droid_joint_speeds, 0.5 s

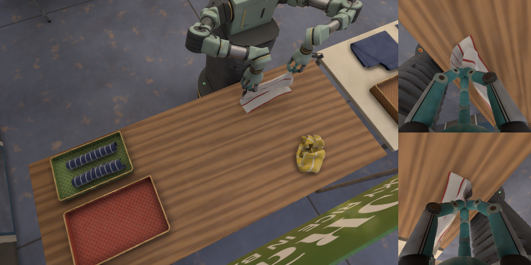R joints 124 40 -117 109 140 -94 -92, 460 -206 173, 0 0 -100, -100 -1 0, 2, tips 0 -9 144, 7 7 144, -7 4 144. L joints 105 24 -90 104 -113 113 43, 458 71 174, 1 0 -100, 100 1 1, 0, tips 0 6 147, 3 -4 146, -11 -7 146. Torso joints 257. Base. Camera 962 -722 1203, -34 16 -93, 41 91 1

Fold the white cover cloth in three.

[-0.04, 0.06, -0.02, 0.19, -0.14, 0.10, 0.10, 1.00, 0.000, 0.000, 0.000, 0.000, 0.000, 0.000, 0.000, 0.000, 0.000, -0.09, 0.03, 0.01, 0.19, -0.05, -0.05, 0.18, 0.92, 0.000, 0.000, 0.000, 0.000, 0.000, 0.000, 0.000, 0.000, 0.000, 0.000, 0.000, 0.000, 0.000]
